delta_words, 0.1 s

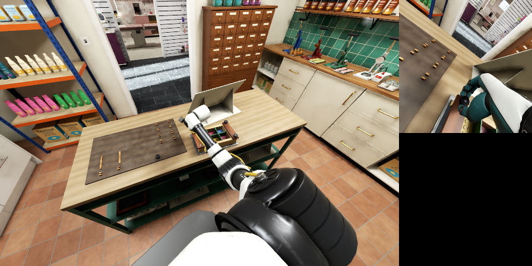R -39 604 620, -2 100 0, -33 0 94, 20, tips 14 29 124, 24 62 125, 6 66 126, -10 43 56, -22 42 51. Base. Head -40 46. Camera 693, 0 72 69, 100 0 0

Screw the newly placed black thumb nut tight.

R right 0 tipaway 0 open 14t501492500i500509500m500507499r500498502l500499501 B500500500
